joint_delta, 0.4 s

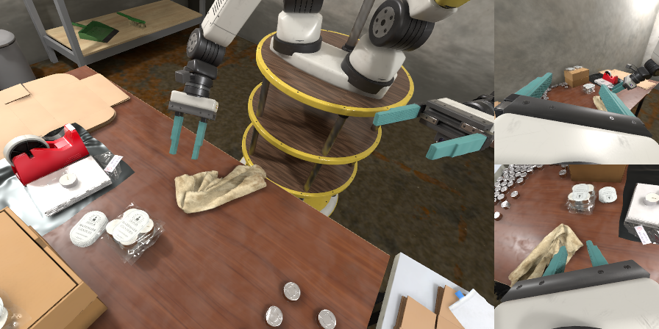R joints -32 55 -46 124 130 50 40, 654 -112 81, 61 28 -74, 43 -90 1, 46. L joints 48 23 -5 135 90 82 0, 515 292 316, 82 -57 -7, -57 -78 -26, 110. Camera 974 244 586, -59 -31 -75, -59 80 13

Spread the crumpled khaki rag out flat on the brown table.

R469499506568492563416500
